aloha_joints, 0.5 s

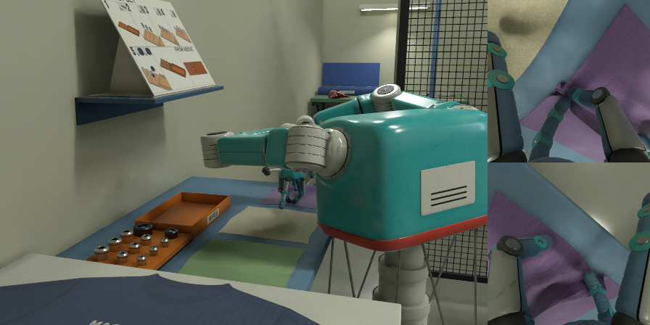R joints 101 32 -100 70 -71 70 20, 554 -103 12, 0 0 -100, -83 -56 0, 57, tips 0 -34 122, 93 0 111, 0 37 122, -93 0 112. L joints 81 33 -69 103 -98 92 119, 414 56 14, -1 -1 -100, 83 56 -1, 0, tips 0 7 122, 91 0 113, 0 -6 120, -90 0 114. Torso joints 314. Base. Camera -841 983 488, 84 -50 -22, -51 -86 -1
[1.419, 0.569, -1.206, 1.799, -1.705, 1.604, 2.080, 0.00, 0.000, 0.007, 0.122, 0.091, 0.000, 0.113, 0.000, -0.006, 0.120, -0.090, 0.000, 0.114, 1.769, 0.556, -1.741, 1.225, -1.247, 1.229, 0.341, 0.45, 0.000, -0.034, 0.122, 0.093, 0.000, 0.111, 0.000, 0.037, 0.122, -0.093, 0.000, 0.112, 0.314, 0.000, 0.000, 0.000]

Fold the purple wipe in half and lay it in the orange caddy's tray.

[1.416, 0.568, -1.208, 1.797, -1.707, 1.604, 2.079, 0.03, 0.000, 0.008, 0.122, 0.094, 0.000, 0.110, 0.000, -0.009, 0.122, -0.094, 0.000, 0.111, 1.761, 0.555, -1.743, 1.226, -1.254, 1.216, 0.343, 0.24, 0.000, -0.024, 0.121, 0.086, 0.000, 0.117, 0.000, 0.021, 0.121, -0.085, 0.000, 0.118, 0.314, 0.000, 0.000, 0.000]
